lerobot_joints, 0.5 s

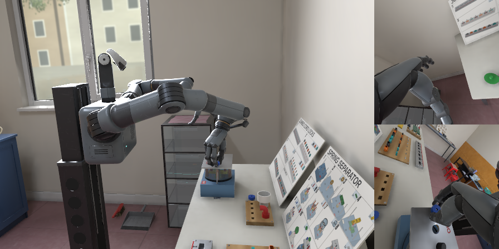R joints 107 39 -109 73 -63 109 -7, 513 -117 150, -2 -2 -100, -63 -77 3, 19, tips 17 29 124, 25 63 124, 6 65 125, -13 42 57. L joints 125 119 -116 127 -103 67 -131, 461 330 213, 0 0 -100, -96 -28 -1, 96, tips 17 32 109, 31 -126 110, 6 -127 111, -20 -126 107. Torso joints 580. Base. Camera 480 -1294 573, -7 97 -22, 100 6 -5
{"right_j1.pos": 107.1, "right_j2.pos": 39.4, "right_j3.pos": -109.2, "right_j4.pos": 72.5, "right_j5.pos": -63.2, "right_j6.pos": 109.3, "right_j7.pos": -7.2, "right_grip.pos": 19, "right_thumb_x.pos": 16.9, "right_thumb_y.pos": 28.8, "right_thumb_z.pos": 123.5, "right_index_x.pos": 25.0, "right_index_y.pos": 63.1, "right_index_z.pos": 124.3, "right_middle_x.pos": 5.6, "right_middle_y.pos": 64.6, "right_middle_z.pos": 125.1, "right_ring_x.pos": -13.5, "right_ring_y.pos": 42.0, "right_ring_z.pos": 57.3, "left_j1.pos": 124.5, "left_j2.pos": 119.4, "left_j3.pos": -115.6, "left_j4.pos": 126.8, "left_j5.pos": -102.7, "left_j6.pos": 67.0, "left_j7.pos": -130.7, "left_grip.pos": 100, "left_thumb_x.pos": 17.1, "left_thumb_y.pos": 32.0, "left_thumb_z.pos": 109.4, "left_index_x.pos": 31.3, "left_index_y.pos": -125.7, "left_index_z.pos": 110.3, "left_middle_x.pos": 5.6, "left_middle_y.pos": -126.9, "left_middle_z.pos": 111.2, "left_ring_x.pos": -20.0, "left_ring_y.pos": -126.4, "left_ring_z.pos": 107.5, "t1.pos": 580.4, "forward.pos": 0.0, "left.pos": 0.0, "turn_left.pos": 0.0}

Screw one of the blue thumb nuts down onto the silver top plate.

{"right_j1.pos": 98.7, "right_j2.pos": 47.2, "right_j3.pos": -106.8, "right_j4.pos": 67.9, "right_j5.pos": -39.3, "right_j6.pos": 101.6, "right_j7.pos": 40.3, "right_grip.pos": 4, "right_thumb_x.pos": 18.5, "right_thumb_y.pos": 43.9, "right_thumb_z.pos": 118.7, "right_index_x.pos": 24.0, "right_index_y.pos": 55.7, "right_index_z.pos": 122.0, "right_middle_x.pos": 5.6, "right_middle_y.pos": 55.5, "right_middle_z.pos": 121.5, "right_ring_x.pos": -13.3, "right_ring_y.pos": 41.4, "right_ring_z.pos": 57.7, "left_j1.pos": 124.5, "left_j2.pos": 119.6, "left_j3.pos": -115.6, "left_j4.pos": 126.8, "left_j5.pos": -102.7, "left_j6.pos": 67.0, "left_j7.pos": -130.8, "left_grip.pos": 100, "left_thumb_x.pos": 17.0, "left_thumb_y.pos": 32.4, "left_thumb_z.pos": 109.7, "left_index_x.pos": 31.0, "left_index_y.pos": -125.4, "left_index_z.pos": 110.3, "left_middle_x.pos": 5.6, "left_middle_y.pos": -126.6, "left_middle_z.pos": 111.5, "left_ring_x.pos": -20.3, "left_ring_y.pos": -126.4, "left_ring_z.pos": 107.4, "t1.pos": 580.4, "forward.pos": 0.0, "left.pos": 0.0, "turn_left.pos": 0.0}
